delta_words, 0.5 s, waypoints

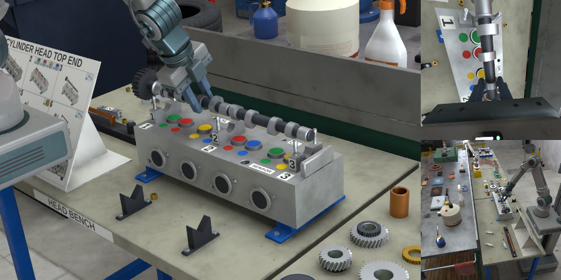R -65 524 1303, 28 92 29, 64 -40 65, 30. Base. Camera 712, -4 43 90, 100 9 0

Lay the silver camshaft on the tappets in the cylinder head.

R left 1 down 21 near 1 cw 1 tipright 1 close 10 B500500500
